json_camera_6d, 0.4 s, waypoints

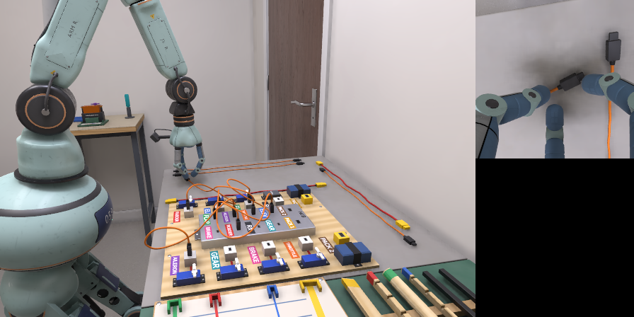R -151 43 961, 3 95 32, 49 -29 82, 27, tips 0 -14 147, 32 19 147, -12 7 147. Base. Camera 367, -4 -95 -31
{"arm": {"position": [-0.151, 0.043, 0.961], "rotation": [-0.873, -0.127, 0.470, 0.486, -0.294, 0.823], "gripper": 0.027, "thumb": [0.000, -0.014, 0.147], "index": [0.032, 0.019, 0.147], "middle": [-0.012, 0.007, 0.147]}, "base": [0.000, 0.000, 0.000]}

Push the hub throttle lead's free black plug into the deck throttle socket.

{"arm": {"position": [-0.151, 0.060, 0.966], "rotation": [-0.873, -0.122, 0.472, 0.486, -0.292, 0.824], "gripper": 0.027, "thumb": [0.000, -0.013, 0.146], "index": [0.033, 0.018, 0.147], "middle": [-0.012, 0.007, 0.146]}, "base": [0.000, 0.000, 0.000]}
